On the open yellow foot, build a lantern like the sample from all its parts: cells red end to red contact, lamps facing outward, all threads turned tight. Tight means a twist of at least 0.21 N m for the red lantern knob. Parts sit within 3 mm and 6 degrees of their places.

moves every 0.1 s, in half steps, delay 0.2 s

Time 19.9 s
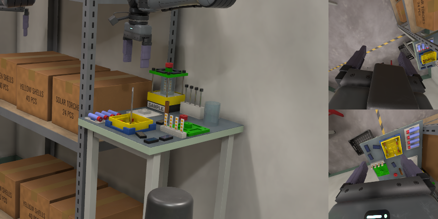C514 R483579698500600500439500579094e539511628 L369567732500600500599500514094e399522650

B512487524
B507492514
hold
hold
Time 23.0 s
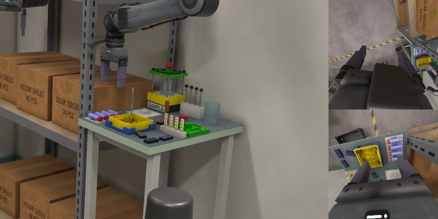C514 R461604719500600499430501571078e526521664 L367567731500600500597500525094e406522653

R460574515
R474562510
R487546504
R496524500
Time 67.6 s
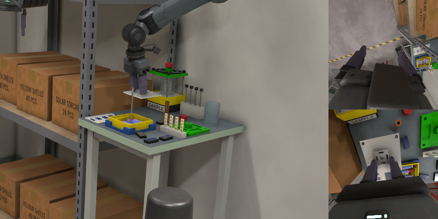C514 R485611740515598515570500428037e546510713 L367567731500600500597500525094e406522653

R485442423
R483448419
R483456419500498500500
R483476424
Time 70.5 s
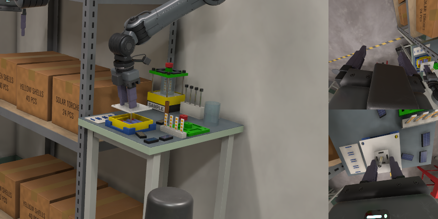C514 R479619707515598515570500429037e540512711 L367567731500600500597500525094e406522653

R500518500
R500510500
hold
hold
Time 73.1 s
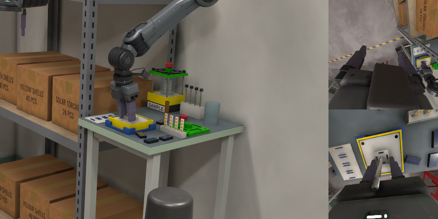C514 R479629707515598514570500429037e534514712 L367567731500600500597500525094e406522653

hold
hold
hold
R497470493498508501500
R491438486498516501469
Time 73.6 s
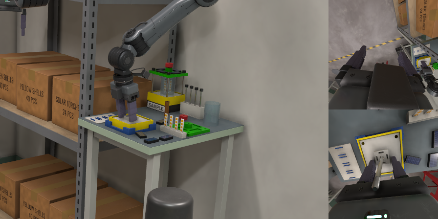C514 R478629707514598514570500429047e534514712 L367567731500600500597500525094e406522653

R492418479499528503500
R494406474499542503500
R505406473499556503500e544512403
R516412474499566503500e532512382
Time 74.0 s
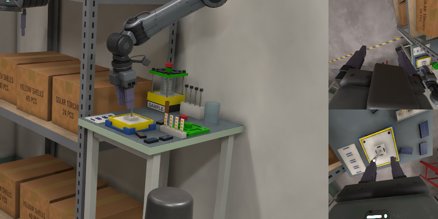C514 R477614704515598511558500418034e541514707 L367567731500600500597500525094e406522653

R529424477499578503500e525506364
R541440478500588504500e523494354
R553460477500590504500e528480373
R558474481502590504500e532470400
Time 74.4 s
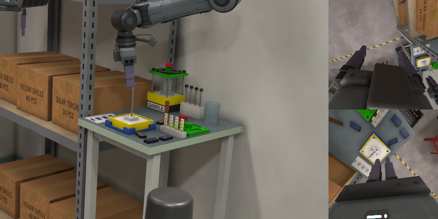C514 R481596698515599501508500400016e549516682 L367567731500600500597500525094e406522653

R557486486502592504500e540462425
R560498487502592504500e547458442
R562510490504590503500e551454453
R561516493506588504500
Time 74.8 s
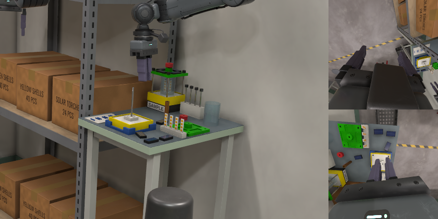C514 R493591694509599493441500419016e556510658 L367567731500600500597500525094e406522653

R562524495505588502500
R563532496505590502500
R560542496507590501500
R561548497506588499500
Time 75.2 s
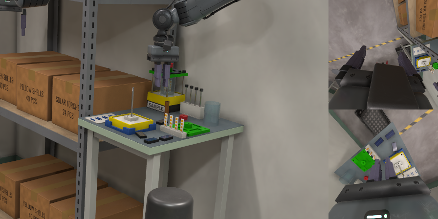C514 R507596693502600493403500476016e565500647 L367567731500600500597500525094e406522653

R557556499506588499500
R548564499505586497500e452508461
R535560499505572497500
R519550502505552497500
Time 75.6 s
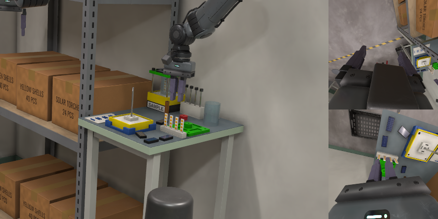C514 R520607692499600498410500543016e559496635 L367567731500600500597500525094e406522653

R507530501501528497500
R503510501499510498500
hold
hold
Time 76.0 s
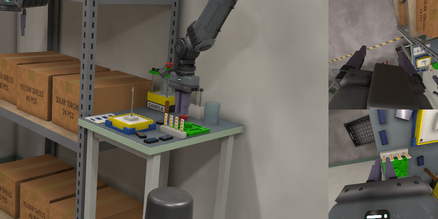C514 R524616692500600500429500571016e550500632 L367567731500600500597500525094e406522653

hold
hold
R498518501
R498534501
R497530504
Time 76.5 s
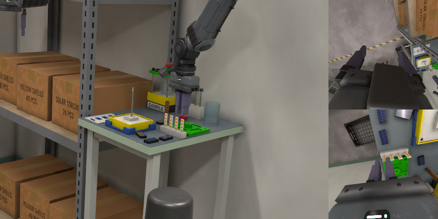C514 R524616692500600500429500571016e550500632 L367567731500600500597500525094e406522653

R501522502
R500518500
R497516499
R499510498
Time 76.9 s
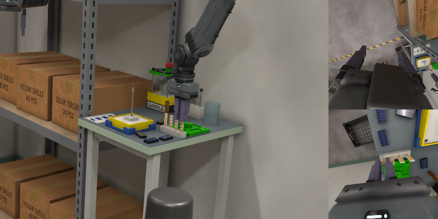C514 R524623693500600500429500571016e549503635 L367567731500600500597500525094e406522653

hold
R501500502
R501500502500500500491
hold
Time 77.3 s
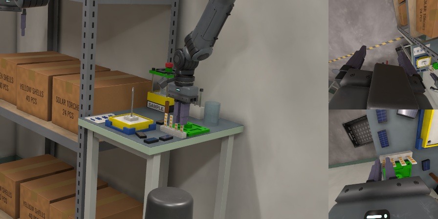C514 R524625692500600500429500571016e548504636 L367567731500600500597500525094e406522653

hold
hold
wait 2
R497476499
R491454500503500501500
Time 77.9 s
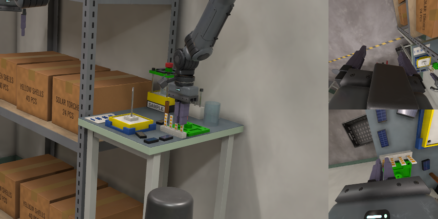C514 R524625693500600500429500571011e548504636 L367567731500600500597500525094e406522653

R470444501504500505500e510476475
R444444503505500506500
R422454504507500505500
R410468506507500505500
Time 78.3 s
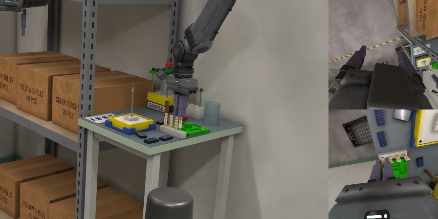C514 R521617693499600501429498571011e549500632 L367567731500600500597500525094e406522653

R404476508506500508500
R404484513506500508500e482520513
R403492516508500507500
R406502521508500507500
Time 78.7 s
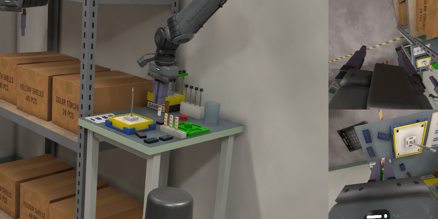C514 R502608694494600506430491570011e546501630 L367567731500600500597500525094e406522653

R418514528508500507500
R440526536508500507500
R474530535505500506500
R500528527
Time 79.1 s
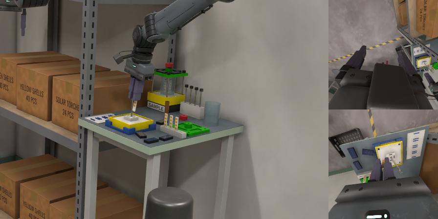C514 R482609699488599512430483570011e540507635 L367567731500600500597500525094e406522653

R508516516501500502500
hold
hold
hold
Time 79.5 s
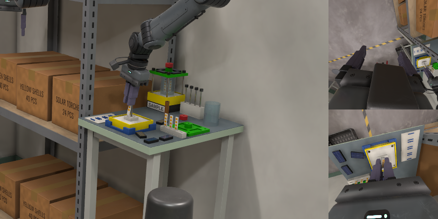C514 R479614705485598514431479569011e535511639 L367567731500600500597500525094e406522653

R500502500
R499504498
R497506499
R500508500
hold
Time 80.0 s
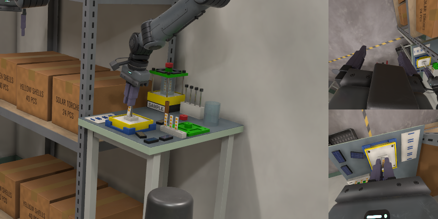C514 R479615705485598514431479569011e535511639 L367567731500600500597500525094e406522653

hold
R500498500
R500496500
R501496502
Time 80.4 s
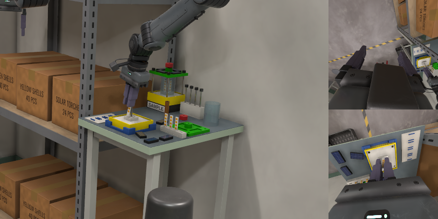C514 R479616705485598515431479569011e535511639 L367567731500600500597500525094e406522653

hold
hold
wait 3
R500504500
R500508500
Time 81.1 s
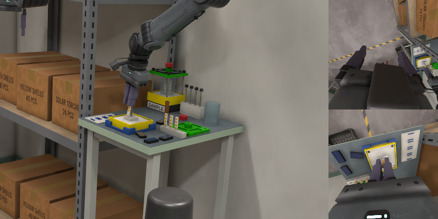C514 R479615705485598515431479569011e535511639 L367567731500600500597500525094e406522653

hold
hold
R500500500
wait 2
R501500497
R503500496
R500502500495500494500
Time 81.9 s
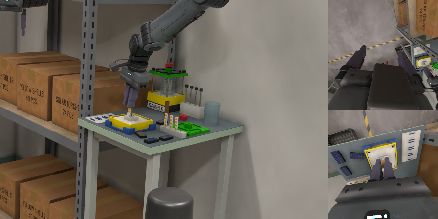C514 R479616705485598515431479569011e535511639 L367567731500600500597500525094e406522653

R495504504488500488500
R493506508484500485500
R492506506484500485500
R494508505487500486500
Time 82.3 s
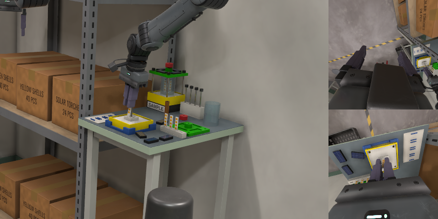C514 R479616705490599510430485570011e533513642 L367567731500600500597500525094e406522653

R497508504491500491510
R499504503496500495505
R500502500
hold
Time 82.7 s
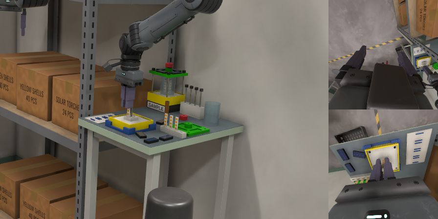C514 R477618706499600501429499571011e529516648 L367567731500600500597500525094e406522653

hold
hold
hold
hold
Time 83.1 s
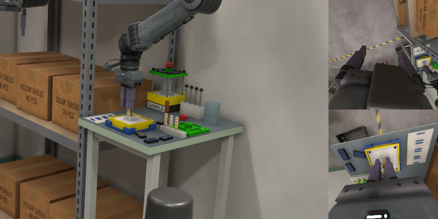C514 R477618706500600500429500571016e529517649 L367567731500600500597500525094e406522653

hold
hold
hold
hold
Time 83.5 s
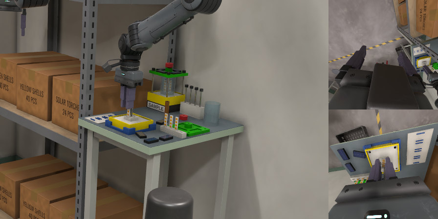C514 R477618706500600500429500571016e529517649 L367567731500600500597500525094e406522653

hold
hold
hold
R496480495
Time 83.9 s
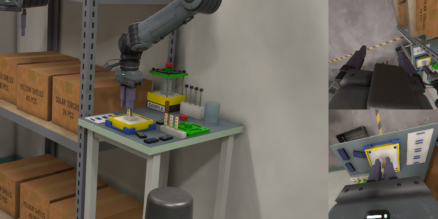C514 R477618706500600500429500571016e529517649 L367567731500600500597500525094e406522653

R493456495
R505436506
R519422522
R538424533
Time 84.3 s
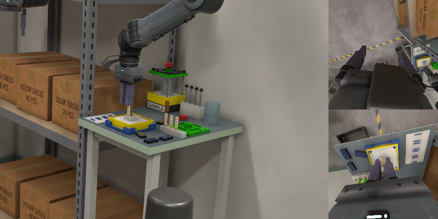C514 R477614705500600500429500571016e531516648 L367567731500600500597500525094e406522653

R553432537
R566442531
R575456517
R582482496
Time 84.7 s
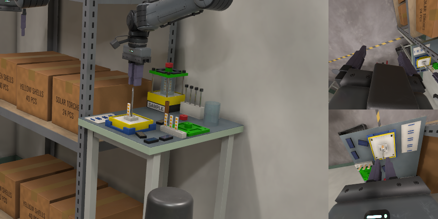C514 R484597712500600500429500571016e537513645 L367567731500600500597500525094e406522653

R581512479e465470437
R568544470e467478454
R551568471
R532582478
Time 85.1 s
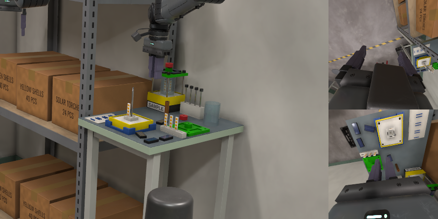C514 R502593712500600500429500571016e532507632 L367567731500600500597500525094e406522653

R518584487
R511568495
R504548498
R501526497
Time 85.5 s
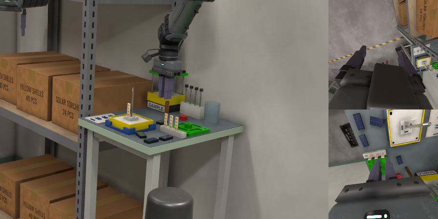C514 R510610707500600500429500571016e527508631 L367567731500600500597500525094e406522653

hold
R500500500
hold
R500502500
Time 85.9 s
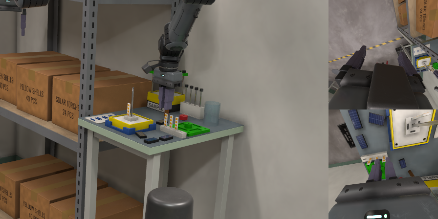C514 R510617706500600500429500571016e526510634 L367567731500600500597500525094e406522653

R500516500
R501530502
R499530503
R498522501
R499518498
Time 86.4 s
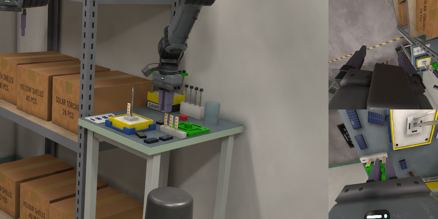C514 R510620706500600500429500571016e526511635 L367567731500600500597500525094e406522653

R502516499
R501510502
hold
R499500498
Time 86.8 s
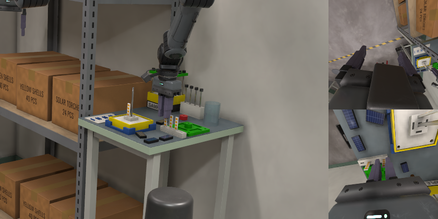C514 R510625706500600500429500571016e525512638 L367567731500600500597500525094e406522653

R499500498500500500491
hold
hold
hold
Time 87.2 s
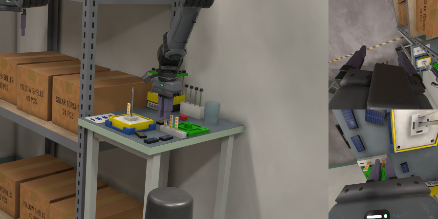C514 R510625706500600500429500571016e525512638 L367567731500600500597500525094e406522653

hold
hold
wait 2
R500472500500496500500
R498444501501488502500
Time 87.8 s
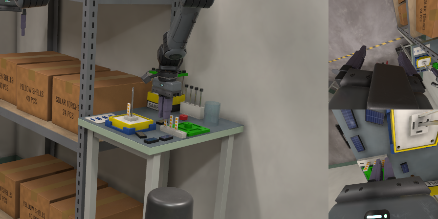C514 R510625706500600500429500571011e525512638 L367567731500600500597500525094e406522653

R489426501504466503500
R474422501505440506500e554476478
R459444502504422509500e555486500
R451474504503410512500e544502523
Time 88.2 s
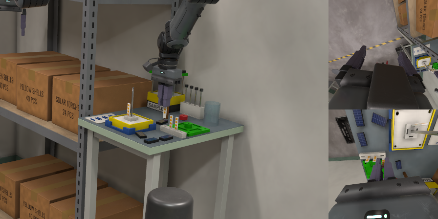C514 R508612707498600502417497556011e529509633 L367567731500600500597500525094e406522653

R442500504500406513500e532516544
R441516502498406514500
R445526500498406514500
R449532500495410513500
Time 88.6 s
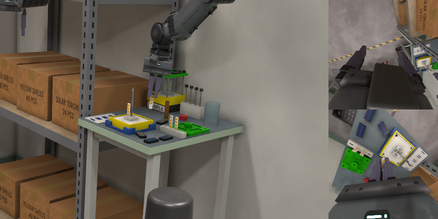C514 R497608707489599499401489491011e540509638 L367567731500600500597500525094e406522653

R463528502494426510500
R478518504494448505500
R492510502496472502500
hold
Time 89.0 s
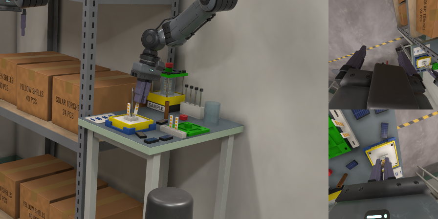C514 R487614707485598487426480436011e541515653 L367567731500600500597500525094e406522653

hold
hold
hold
R500504500501500502500
R499508498
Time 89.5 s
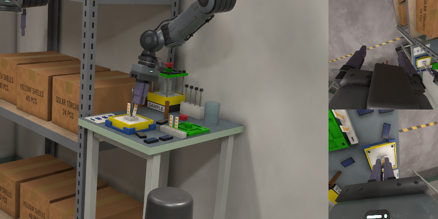C514 R487614708485598485431479431011e540516657 L367567731500600500597500525094e406522653

R500508500
hold
hold
R500498500
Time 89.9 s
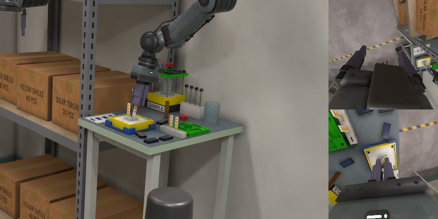C514 R487616707485598485431479431011e541516657 L367567731500600500597500525094e406522653

R500494500
hold
hold
hold
hold
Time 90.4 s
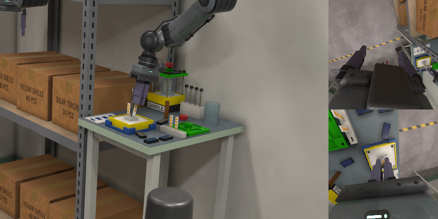C514 R487615707485598485431479431011e541516657 L367567731500600500597500525094e406522653

hold
R498504501
R498508501
R500506500
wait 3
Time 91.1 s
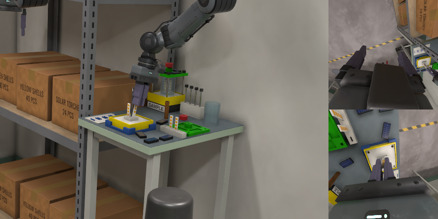C514 R486616707485598485431479431011e541516658 L367567731500600500597500525094e406522653

R501500502
R504500503502502499500
R501502502506502495500
R496504495512500488500
R492506493515500484500
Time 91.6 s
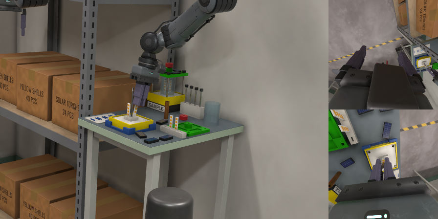C514 R487616708485598487430480431011e541516658 L367567731500600500597500525094e406522653

R492508493516500483500
R496508495514500487500
R498508496509500491510
R499504498505500496505
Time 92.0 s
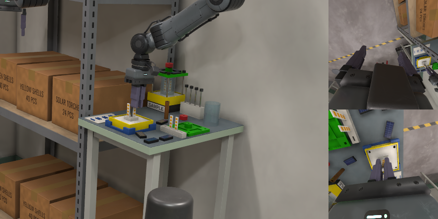C514 R485618706497600497429496430011e547515661 L367567731500600500597500525094e406522653

R499502498
hold
hold
hold
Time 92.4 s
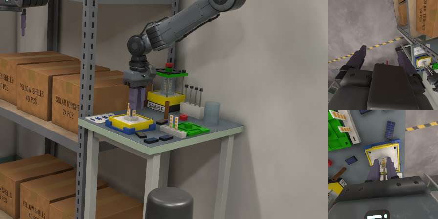C514 R485618706500600500429500430021e549515664 L367567731500600500597500525094e406522653

hold
hold
hold
hold
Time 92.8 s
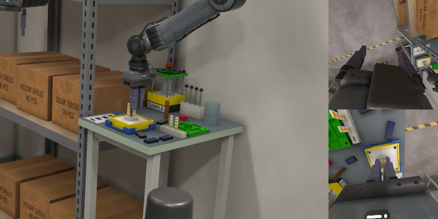C514 R485618706500600500429500430016e549515664 L367567731500600500597500525094e406522653

R513472489
R526444476
R546430467
R560426467
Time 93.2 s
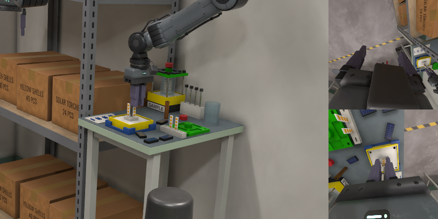C514 R487614704500600500429500430016e551514663 L367567731500600500597500525094e406522653

R577440476
R589462486500506500500
R581494497500534500500
R563522501500564500500
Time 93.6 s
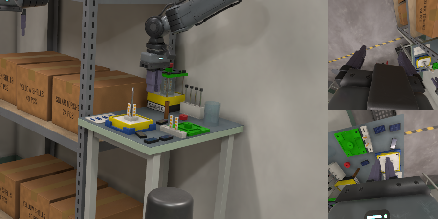C514 R501600699500600501428500430016e564503653 L367567731500600500597500525094e406522653

R543536502500582500500
R533538500500590500500
R526538499500592500500
R520538495500594500500
